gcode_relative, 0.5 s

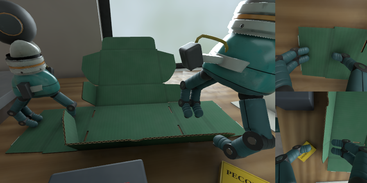R 337 -140 85, 1 16 -99, 99 10 3, 47, tips 0 -33 130, 12 32 131, -12 32 130. L 482 185 6, 0 1 -100, 0 -100 -1, 54, tips 0 34 132, 12 -37 133, -12 -37 133. Base. Head -7 29. Camera 198 -11 245, 86 -11 -49, -13 -99 0

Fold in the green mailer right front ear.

T1 G91 G1 X21.4 Y69.0 Z-31.2 A-2.7 B0.3 C-0.9 S47.7
T2 G91 G1 X-0.1 Y0.1 Z5.7 A0.0 B0.0 C0.0 S37.4
T2 M100 (thumb) 0.0 -7.9 -3.6
T2 M100 (index) 0.0 10.6 -1.8
T2 M100 (middle) 0.0 10.8 -2.1
